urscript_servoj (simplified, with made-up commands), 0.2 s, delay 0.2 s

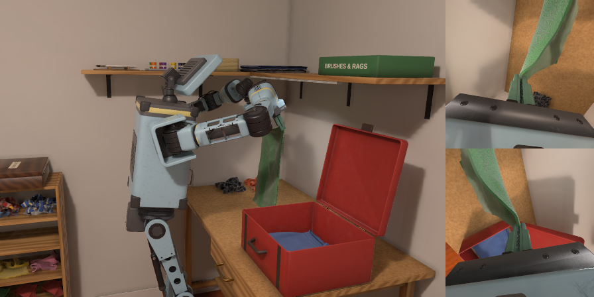R joints 113 32 -76 99 -102 98 -25, 511 -140 497, 51 -1 -86, 86 -1 51, 2. L joints 113 26 -77 97 78 -97 -22, 511 99 493, 51 0 -86, -86 0 -51, 3. Torso joints 518. Base. Camera -238 -1769 767, 27 94 -21, 96 -27 2
right: servoj([1.9660, 0.5558, -1.3240, 1.7315, -1.7787, 1.7122, -0.4289])
right: rq_move(249)
left: servoj([1.9752, 0.4560, -1.3497, 1.6909, 1.3532, -1.6994, -0.3780])
left: rq_move(249)
set_torso([0.518])
set_base([0.000, 0.000, 0.0000])

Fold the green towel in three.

right: servoj([1.9399, 0.5208, -1.3534, 1.6182, -1.8796, 1.6209, -0.5056])
right: rq_move(253)
left: servoj([1.9461, 0.4398, -1.3741, 1.5878, 1.2527, -1.6147, -0.4627])
left: rq_move(255)
set_base([0.000, 0.000, -0.0002])
